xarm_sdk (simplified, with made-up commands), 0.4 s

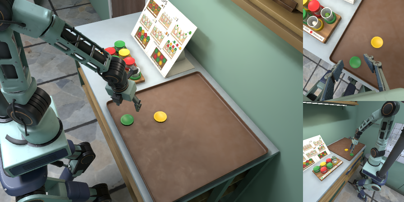R 374 -23 103, 22 21 -95, 69 -72 1, 77. Base. Camera 135 -652 918, 31 57 -76, 89 -45 4
arm.set_servo_cartesian([373.9, -22.6, 102.8, 179.7, -17.8, 43.8])
arm.set_gripper_position(474)
base.move(0.0, 0.0, 0.0)

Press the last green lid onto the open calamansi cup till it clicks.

arm.set_servo_cartesian([362.7, -35.9, 101.0, 179.7, -17.2, 43.8])
